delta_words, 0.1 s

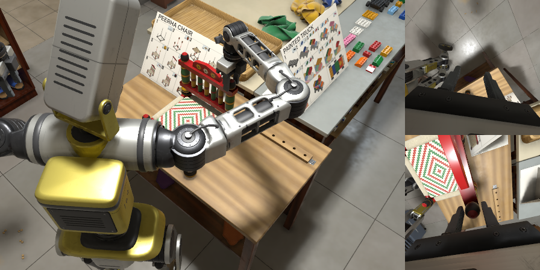R 101 867 914, 0 100 0, 70 -1 72, 40. L -609 820 850, 0 100 1, 1 -1 100, 54. Base. Camera 1899, 0 78 62, 100 0 0

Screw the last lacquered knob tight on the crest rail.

R down 1 ccw 28 L right 0 B500500500
